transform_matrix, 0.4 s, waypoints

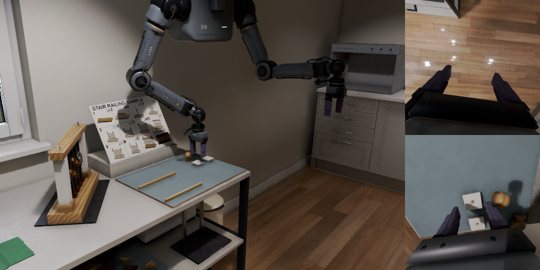R 36 -60 73, 0 0 -100, -99 -11 0, 60. L 550 331 326, 0 0 -100, 0 100 0, 94. Camera 1301 -1176 698, -71 64 -30, 67 74 0
right matrix: 0.108 -0.994 0.002 0.036 -0.994 -0.108 -0.003 -0.060 0.003 -0.002 -1.000 0.073; gripper: 0.060
left matrix: -1.000 0.000 0.000 0.550 0.000 1.000 0.000 0.331 0.000 0.000 -1.000 0.326; gripper: 0.094

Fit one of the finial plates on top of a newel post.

right matrix: 0.108 -0.994 0.002 0.035 -0.994 -0.108 -0.002 -0.060 0.003 -0.002 -1.000 0.032
